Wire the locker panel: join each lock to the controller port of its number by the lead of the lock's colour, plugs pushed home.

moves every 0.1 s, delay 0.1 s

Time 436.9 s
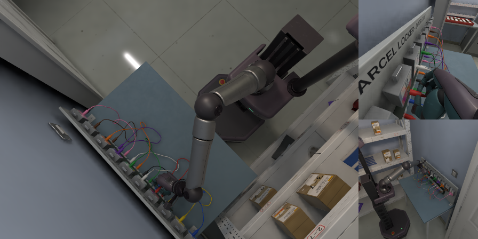C581 R478826221469587461435510575001t518535606i521557608m507545563r490543556l478542551e527742301

Rt504524485i503477483m500500501r500500501
R500499499t505528480i501473476
R499499499t506525483i504475480m500501500r500500499
R497499497t505522487i504479484m500501498r500501498l500501499
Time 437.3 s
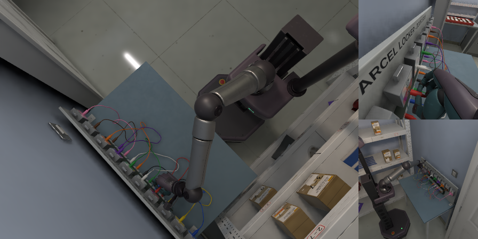C581 R478826221469587461435510575000t516536606i519557609m507545563r490543557l478542551e527742300

R495499495t505517490i504482488l500501498
R493498493l500500499
R492498492t506520488i505480486
R492497492t506522486i505478483m500500501l500499501
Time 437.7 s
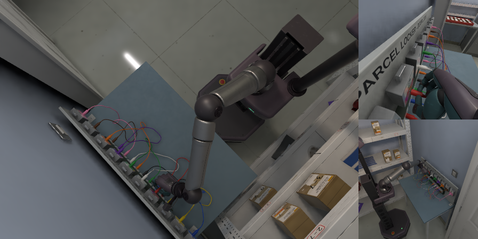C581 R477826220469587461435510575001t516536606i518557609m507546561r490544555l478542550e527744299

R493498493t506525483i506476480r500499501
Rt506527481i507474478
R495498495t507528480i507473477
Rl501500500
Rm500499500
